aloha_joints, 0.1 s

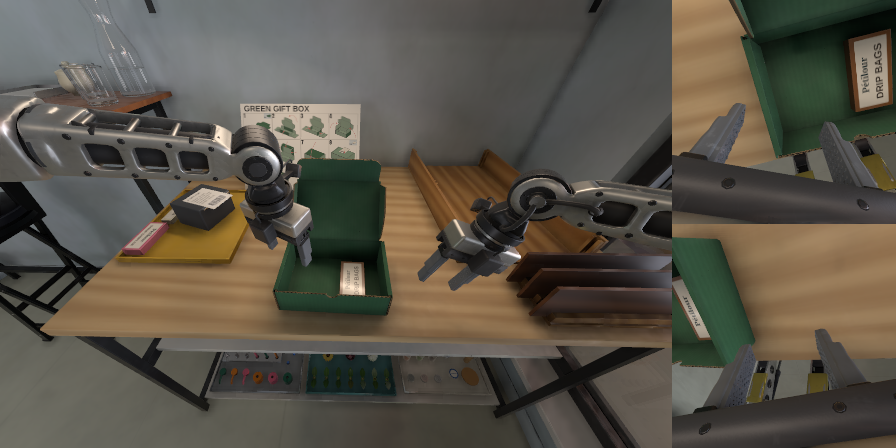R joints 90 66 -97 117 -81 67 -128, 388 -201 88, 2 35 -94, -6 -94 -35, 60. L joints 106 33 -108 109 94 -73 44, 431 94 121, 13 -4 -99, -50 -87 -2, 74. Torso joints 386. Base. Head 0 40. Camera 125 0 448, 76 0 -64, 0 -100 0
[1.853, 0.568, -1.877, 1.894, 1.640, -1.278, 0.776, 0.67, 1.569, 1.147, -1.695, 2.047, -1.415, 1.172, -2.231, 0.55, 0.386, 0.000, 0.000, 0.000, -0.001, 0.700]

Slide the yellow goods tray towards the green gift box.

[1.881, 0.709, -1.911, 1.941, 1.665, -1.285, 0.514, 0.67, 1.571, 1.148, -1.694, 2.047, -1.414, 1.174, -2.230, 0.55, 0.385, 0.000, 0.000, 0.000, 0.001, 0.699]
